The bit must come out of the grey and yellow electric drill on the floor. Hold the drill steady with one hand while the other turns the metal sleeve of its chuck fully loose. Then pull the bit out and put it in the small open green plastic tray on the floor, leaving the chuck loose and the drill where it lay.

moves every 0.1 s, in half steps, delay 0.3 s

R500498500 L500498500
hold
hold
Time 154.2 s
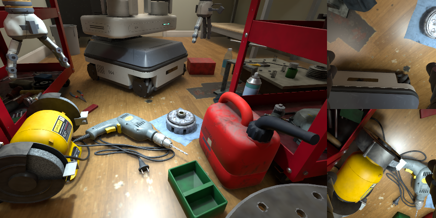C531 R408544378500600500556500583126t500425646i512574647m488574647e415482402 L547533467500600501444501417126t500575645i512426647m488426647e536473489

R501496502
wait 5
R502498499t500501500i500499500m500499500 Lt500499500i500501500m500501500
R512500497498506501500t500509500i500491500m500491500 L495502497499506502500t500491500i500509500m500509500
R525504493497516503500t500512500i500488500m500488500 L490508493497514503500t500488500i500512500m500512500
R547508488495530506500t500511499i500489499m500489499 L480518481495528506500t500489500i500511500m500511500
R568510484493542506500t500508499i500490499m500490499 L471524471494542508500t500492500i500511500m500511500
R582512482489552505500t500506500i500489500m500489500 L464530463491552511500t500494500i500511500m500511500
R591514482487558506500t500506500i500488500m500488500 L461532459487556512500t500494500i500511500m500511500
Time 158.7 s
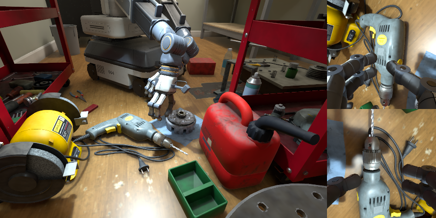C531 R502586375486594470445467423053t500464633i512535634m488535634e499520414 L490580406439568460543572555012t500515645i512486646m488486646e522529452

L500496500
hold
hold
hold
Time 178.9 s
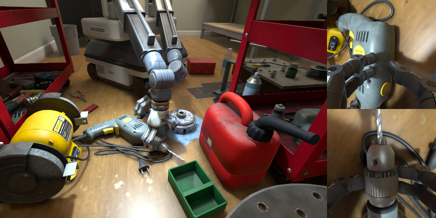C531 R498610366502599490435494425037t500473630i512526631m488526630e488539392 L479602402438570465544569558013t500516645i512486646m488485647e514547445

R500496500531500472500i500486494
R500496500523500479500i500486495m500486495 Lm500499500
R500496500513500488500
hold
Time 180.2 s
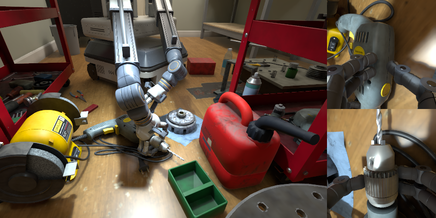C531 R499610368532592524441539429037t500473630i512526630m488526630e475544376 L479602403437570465544568558013t500516645i512486646m488485647e513547446

R494496523500490500500 L485500513
R496496516 L492500507
R496496509500496500500 L497500503
Lm500497501
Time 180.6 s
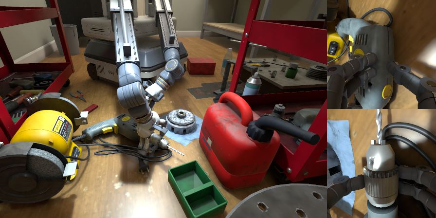C531 R498610372530592526445539426037t500473630i512527631m488526631e475544379 L476602406437570465544568558012t500516645i512486646m488487646e511547449

hold
hold
L499498496m500497502
R498496501502502499500t500508496i500493498m500493498
R499496498502504499500t500501500i500499500m500499500
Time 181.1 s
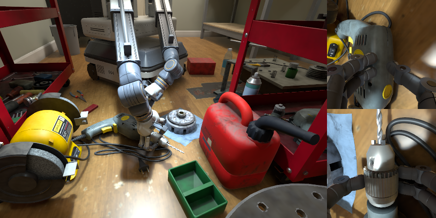C531 R498610373529592527446539425037t500473630i512527631m488526631e475544380 L475602407437570465544569558012t500516645i512486646m488486646e511547449

Rt500499500i500501500m500501500 Lm500496502
R501496498499502498500t500498500i500503500m500503500 Lm500495502
Rt500497500i500504500m500503500
Rt500494502i500507503m500507503 L499500498
R502496499499500502500 Lm500495502
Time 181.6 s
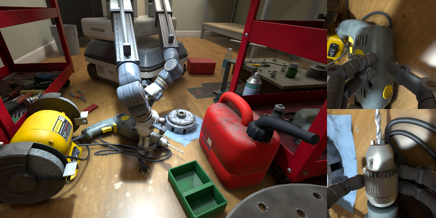C531 R498610373530591527445540426041t500470631i512528631m488529631e475544379 L475602407437570465544569558012t500516645i512486646m488487646e511547449

R503496497493500506500i500503502m500504502
R508494493487500512500m500501501 Lm500495501
R516494489480498518500
R523492487474498524500
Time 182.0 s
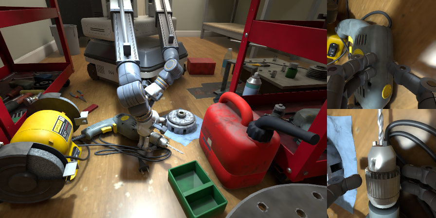C531 R499610373529592525445538426053t500465633i512535634m488535634e476543380 L475602407437570465544568558013t500516645i512486646m488486647e511547449

R527494484470498525500
R533496478469500524500
R541498469468500520500
R548498465469500515500 Lm500497501
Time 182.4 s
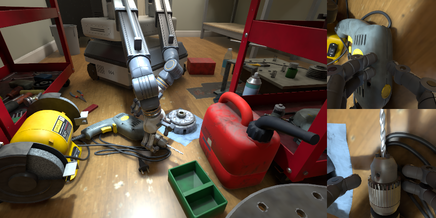C531 R502609370515598510441517421054t500464633i512535634m488535634e486539386 L475602407437570465544568558013t500516645i512486646m488485647e510547449

R549498467472500512500
R542500471478500509500
R529500479485500505500
R515498487490500503500
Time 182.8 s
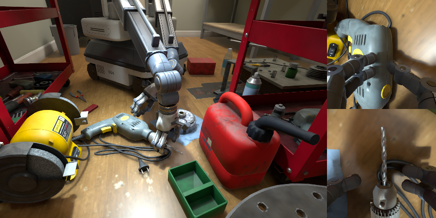C531 R510610363503599490440494420054t500464633i512535634m488535634e499539390 L475602407437570465544568558013t500516645i512486646m488485647e510547449

Lm500498501
R502496499
hold
hold
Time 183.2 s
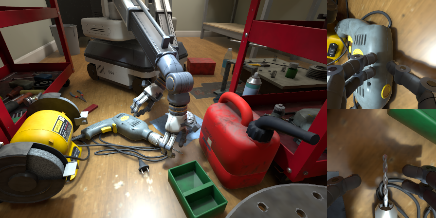C531 R514610360500598483441486421054t500464633i512535634m488535634e504540391 L475602406437570465544568558013t500516645i512486646m488485647e510547449

hold
hold
Lm500499501
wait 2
R499496498i500499499m500499499 Lm500499501
R494496493493502504500t500506496i500495497m500495496
R490494488488504510500i500495497
R491496490490504507500t500504497i500495498m500495498
Ri500496499m500495499
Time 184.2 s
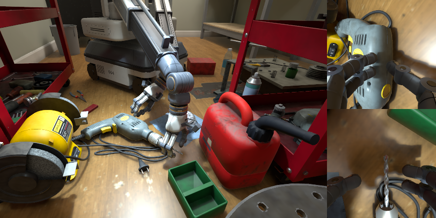C531 R514610359499598481440485421050t500466632i512533632m488533633e504540391 L475602406437570465544568558013t500516645i512486646m488485647e511547449

Ri500495500m500495500
Rt500504500i500495500m500495500
Rt500506500i500495500m500495500 Lm500500499
Ri500495500m500495500
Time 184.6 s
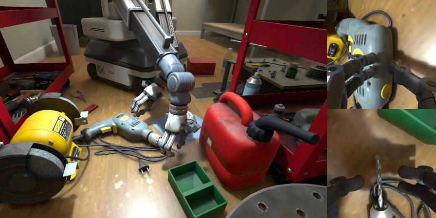C531 R513610358496597477440479423041t500470629i512527630m488527630e505540392 L475602406437570465544568558013t500516645i512486646m488485647e510547449

Ri500495500m500495500
Rt500502500i500495500m500495500 Lm500501500
Rt500503500i500495500m500495500
Rt500504500i500495500m500495500
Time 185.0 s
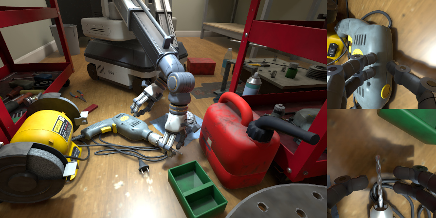C531 R513610358496597477440479423029t500475629i512521630m488521630e505540392 L475602406437570465544568558013t500516645i512486646m488485646e510547449

Rt500504500i500495500m500495500
Rt500504500i500495500m500495500
Rt500504500i500495500m500495500
Rt500504500i500495500m500495500
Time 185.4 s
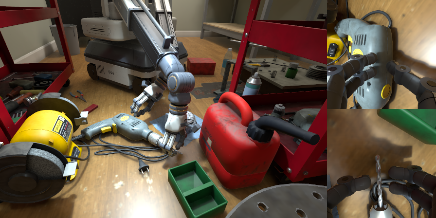C531 R513610358496597477440479423019t500479629i512515630m488515630e505540392 L475602406437570465544568558012t500516645i512486646m488486647e510547449

Rt500504500i500495500m500495500
Rt500505500i500495500m500495500
Rt500505500i500495500m500495500
Rt500505500i500496500m500496500
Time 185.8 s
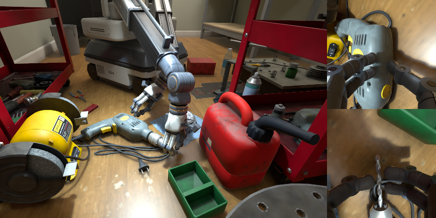C531 R513610358496597477440479423009t500484629i512510631m488509631e505540392 L475602406437570465544568558012t500516645i512486646m488486647e510547449

Rt500501499i500500499m500499499
Rt500502498i500498498m500498498 Lm500499500
Rt500505496i500496497m500496497
hold
Rt500506497i500495498m500494497
Lm500499501
R504496499
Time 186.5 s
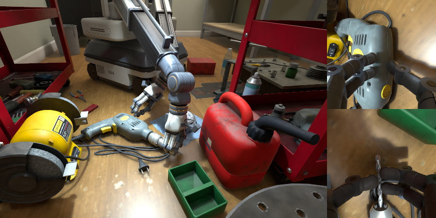C531 R513610358496597477440479423000t500488629i512505630m488506630e505540392 L475602406437570465544568558012t500516645i512486646m488486646e510547449

R507496496t500506497
R512496490i500495498
R517496487
R522496483499500498500
R525496480497500497500
R525494480496498495500
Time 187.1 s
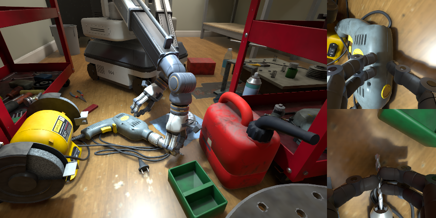C531 R514610356496597477440479423000t500488629i512505630m488506630e507540391 L475602406437570465544568558012t500516645i512486646m488486647e510547449

R523486481496498495500
R510466485 Lm500498500
R497446490498500499500
R488436493
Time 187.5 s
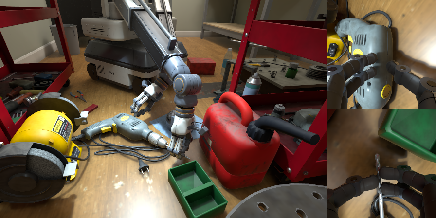C531 R519609353498597476440479423000t500488629i512505631m488505630e510540388 L475602406437570465544568558012t500516645i512486646m488486647e510547449

R488440495
R491454496
R493468498
Lm500499501
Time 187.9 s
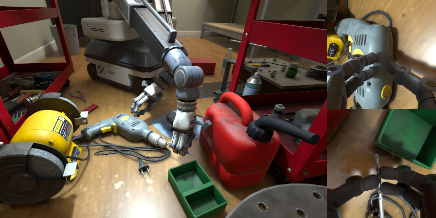C531 R519600350499597474440479423000t500488629i512505631m488505630e508531387 L475602406437570465544568558013t500516645i512486646m488485646e510547449

R498492499
hold
hold
R501496496497498497500
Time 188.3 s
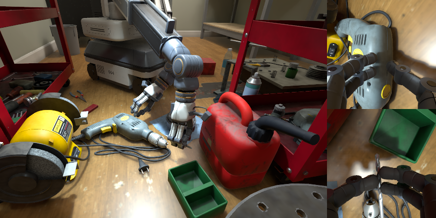C531 R518595350499597475440479423000t500488629i512505631m488505630e508528387 L475602406437570465544568558013t500516645i512486646m488485647e510547449

R501492489495496489500
R503488480490492480500
R504484472485490469500 L500496500
R506484465479486463500 L506490505
R505482459476486459500 L512482511
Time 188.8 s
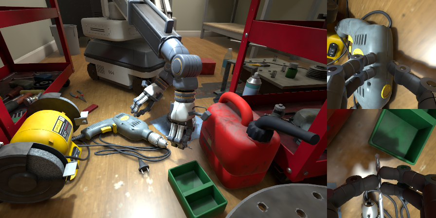C531 R518594348504596472440480422000t500488629i512505631m488505630e504528387 L475602406437570465544568558013t500516645i512486646m488486647e510547449

R504480457476486459500 L528466519
R504480457474486460500 L543450525m500501499
R507480458472486460500 L553440530
R505484461472488460500 L551440531
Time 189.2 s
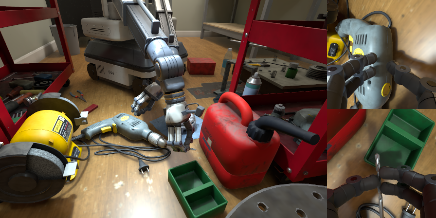C531 R520591341530587461443484420000t500488629i512505631m488505630e491530387 L477600408437570465544568558013t500516645i512486646m488485647e512544451

R504484463475490466500t500506497i500495496 L540452524
R504486470479490471500 L527468515
R504486478486494479500 L512484507
R502492487490496486500t500504498i500496498m500496498
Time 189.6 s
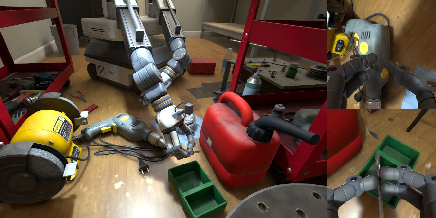C531 R521588332555567450446484418000t500488629i512505631m488505630e481538385 L487589413438570465544568558012t500516645i512486646m488486646e521535457

R502494493t500503499i500497499m500497499 L500496500
hold
hold
hold
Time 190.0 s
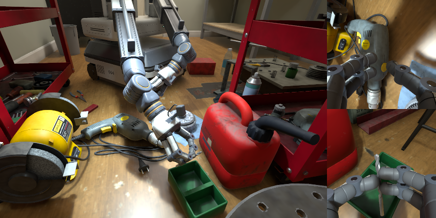C531 R522586328565555447447483417000t500488629i512505630m488505630e477542383 L489586415437570465544568558012t500516645i512486646m488486646e522533458

hold
hold
R501496502
R502496501
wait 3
